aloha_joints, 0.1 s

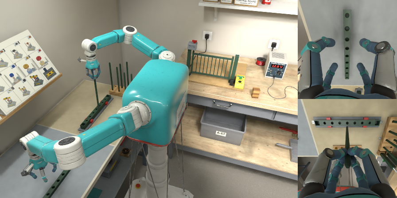R joints 100 45 -78 91 -74 91 22, 469 -123 303, 0 0 -100, -71 -70 0, 6, tips 0 -9 122, 10 0 123, 0 10 123, -9 0 123. L joints 68 95 -84 102 -81 69 66, 395 506 149, -1 0 -100, 69 72 -1, 68, tips 0 41 123, 41 0 123, 0 -41 123, -41 0 123. Torso joints 517. Base. Camera -338 1038 1132, 29 -75 -59, -94 -35 -1
[1.193, 1.650, -1.471, 1.779, -1.418, 1.205, 1.159, 0.54, 0.000, 0.041, 0.123, 0.041, 0.000, 0.123, 0.000, -0.041, 0.123, -0.041, 0.000, 0.123, 1.745, 0.790, -1.353, 1.589, -1.295, 1.587, 0.382, 0.04, 0.000, -0.009, 0.122, 0.010, 0.000, 0.123, 0.000, 0.010, 0.123, -0.009, 0.000, 0.123, 0.517, 0.000, 0.000, 0.000]

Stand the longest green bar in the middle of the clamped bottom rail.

[1.193, 1.650, -1.471, 1.779, -1.418, 1.205, 1.159, 0.54, 0.000, 0.041, 0.123, 0.041, 0.000, 0.123, 0.000, -0.041, 0.123, -0.041, 0.000, 0.123, 1.746, 0.785, -1.353, 1.582, -1.297, 1.586, 0.379, 0.00, 0.000, 0.008, 0.111, -0.014, 0.000, 0.106, 0.000, -0.015, 0.105, 0.014, 0.000, 0.106, 0.517, 0.000, 0.000, 0.000]
